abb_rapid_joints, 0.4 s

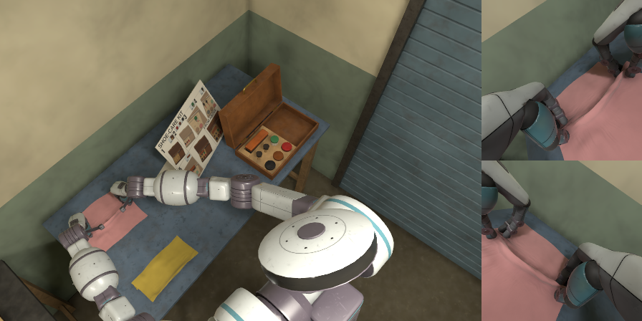R joints 65 -1 -62 48 24 -54 39, 865 153 21, 0 1 -100, 98 21 0, 6, tips 21 41 154, 30 66 155, 6 70 155. L joints 50 30 -28 62 42 -54 -4, 862 358 21, 0 -1 -100, -98 18 0, 10, tips 21 -39 153, 29 -69 155, 6 -68 155. Torso joints 553. Base. Camera -43 298 1608, 37 -36 -85, -70 -71 0
T_ROB_R: MoveAbsJ [65.3,-1.2,-61.8,48.3,24.3,-53.8,38.6], vmax, fine, tool0;
T_ROB_R: g_MoveTo 6.0;
T_ROB_R: Set_thumb [21.2,41.4,153.7];
T_ROB_R: Set_index [29.6,66.1,155.3];
T_ROB_R: Set_middle [6.1,69.6,154.7];
T_ROB_L: MoveAbsJ [50.0,29.8,-28.3,61.9,42.2,-54.2,-3.5], vmax, fine, tool0;
T_ROB_L: g_MoveTo 9.7;
T_ROB_L: Set_thumb [20.8,-38.8,153.2];
T_ROB_L: Set_index [29.4,-69.4,154.6];
T_ROB_L: Set_middle [5.8,-68.3,154.5];
Set_torso [553.3];
Set_base [0.0,0.0,0.0];

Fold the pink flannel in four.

T_ROB_R: MoveAbsJ [65.8,-2.0,-61.7,46.1,24.5,-52.8,38.0], vmax, fine, tool0;
T_ROB_R: g_MoveTo 0.0;
T_ROB_R: Set_thumb [21.1,45.7,153.1];
T_ROB_R: Set_index [29.6,60.1,154.3];
T_ROB_R: Set_middle [6.1,60.6,154.9];
T_ROB_L: MoveAbsJ [50.8,29.3,-28.4,60.4,42.3,-53.6,-4.2], vmax, fine, tool0;
T_ROB_L: g_MoveTo 0.0;
T_ROB_L: Set_thumb [21.2,-47.0,153.4];
T_ROB_L: Set_index [29.4,-61.4,154.7];
T_ROB_L: Set_middle [5.8,-60.3,154.6];
